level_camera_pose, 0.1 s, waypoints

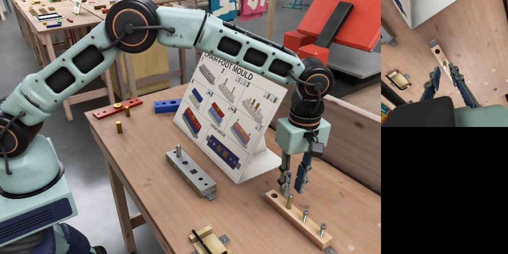R 227 526 557, 0 100 -1, 96 0 27, 29. Base. Camera 1506, -2 53 85, 100 4 0
R557632389500600499596500527029 B500500500

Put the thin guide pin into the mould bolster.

R557638389501600498596500527029 B500499500
